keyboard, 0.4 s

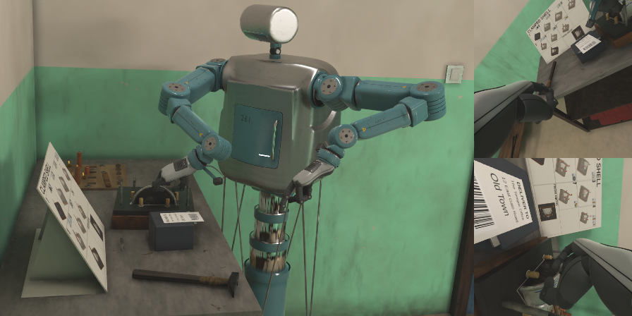R -179 585 1759, -27 79 55, -92 -6 -38, 11, tips 18 29 106, 18 65 108, 7 44 74. L 211 547 1555, 0 100 0, 83 0 55, 0, tips 33 -78 95, 29 -110 121, 5 -40 64. Base. Camera 1535, 2 26 97, 100 -6 0

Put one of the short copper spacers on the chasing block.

R> a11 r40 w14 k8 q11 l6 x1
